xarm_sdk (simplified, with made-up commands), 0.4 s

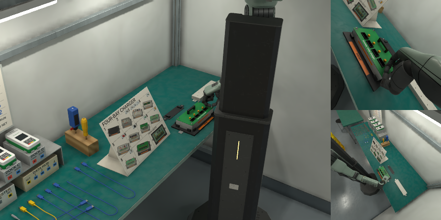R 324 239 56, 0 0 -100, -21 98 0, 0, tips 23 43 129, 26 64 132, 8 54 76, -14 52 67. Base. Camera -1892 -172 1428, 81 25 -53, 30 -95 0
arm.set_servo_cartesian([324.4, 238.6, 55.7, -179.7, 0.1, -167.7])
arm.set_gripper_position(0)
arm.move_thumb(22.6, 43.0, 129.3)
arm.move_index(25.8, 64.1, 131.6)
arm.move_middle(8.2, 53.7, 76.2)
arm.move_ring(-13.6, 51.9, 66.9)
base.move(0.0, 0.0, 0.0)

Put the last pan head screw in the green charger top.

arm.set_servo_cartesian([324.3, 238.5, 59.6, -179.8, 0.1, -167.8])
arm.set_gripper_position(19)
arm.move_thumb(22.4, 38.3, 128.9)
arm.move_index(25.4, 71.0, 131.2)
arm.move_middle(8.2, 52.7, 81.2)
arm.move_ring(-13.5, 49.9, 71.8)
base.move(0.1, 0.0, 0.0)
